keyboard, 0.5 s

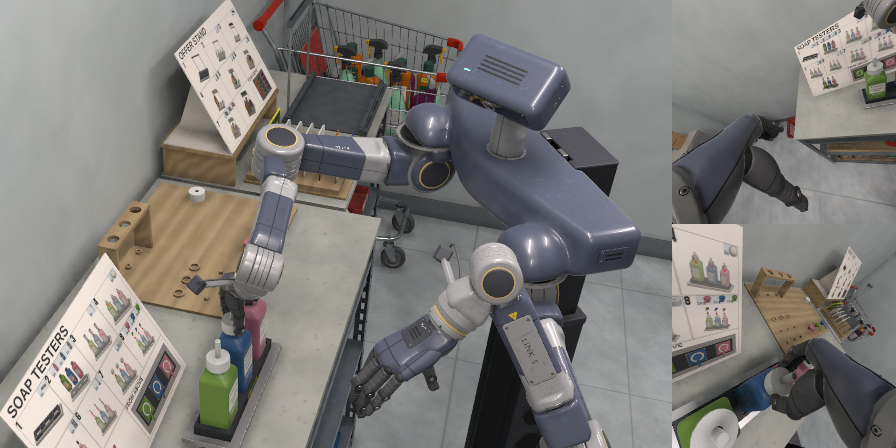R -121 1095 1238, -1 100 0, -33 0 94, 34, tips 15 21 124, 24 71 125, 6 70 125, -10 42 56, -22 42 51. L 143 905 889, 0 100 0, 96 0 29, 96, tips 15 12 123, 21 -106 124, 4 -106 125, -13 -107 122, -28 -104 102. Base. Camera 1286, 4 57 82, 100 -6 0

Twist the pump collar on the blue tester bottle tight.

R> s1 q13 z4 thumb -3 -20 4 index 1 11 2 middle 0 10 2
